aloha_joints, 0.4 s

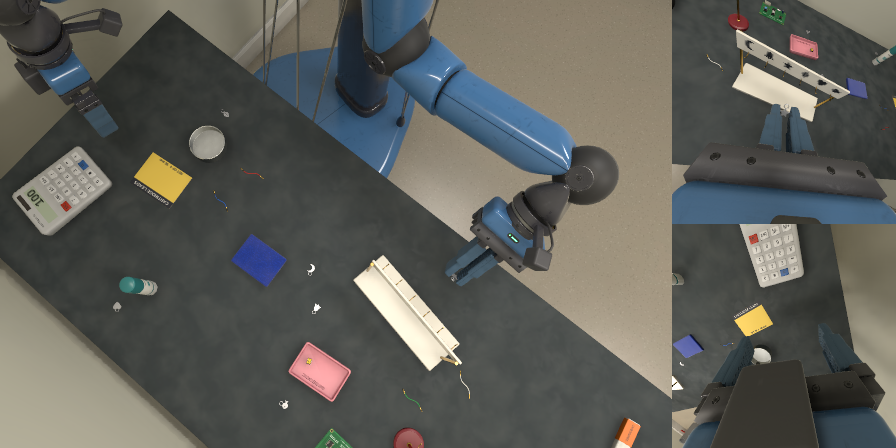R joints -29 17 105 0 -114 29, 486 13 153, 13 7 -99, 0 -100 -7, 94. L joints 98 0 106 50 -105 113, 200 568 110, 75 2 -67, 20 -96 20, 13. Torso joints 757. Base. Camera 392 502 832, -12 -15 -98, -78 63 0
[1.703, -0.005, 1.849, 0.874, -1.828, 1.977, 0.14, -0.511, 0.305, 1.826, 0.000, -1.982, 0.512, 1.00, 0.757, 0.000, 0.000, 0.000]

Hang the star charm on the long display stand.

[1.724, -0.006, 1.764, 1.051, -1.773, 1.769, 0.09, -0.511, 0.305, 1.825, 0.000, -1.982, 0.512, 1.00, 0.757, 0.000, 0.000, 0.000]
